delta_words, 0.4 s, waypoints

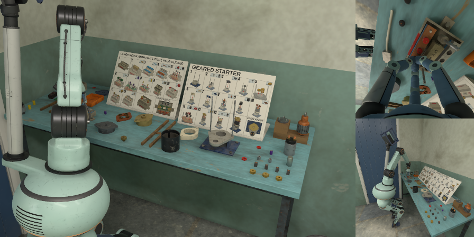R -481 721 1560, 0 100 0, 47 0 88, 0, tips 0 -4 147, 5 4 148, -5 4 146. Base. Camera 783, 1 44 90, 100 -1 0

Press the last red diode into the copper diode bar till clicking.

R left 79 down 3 near 10 ccw 10 open 27t500484500i513507499m484509499 B500500500
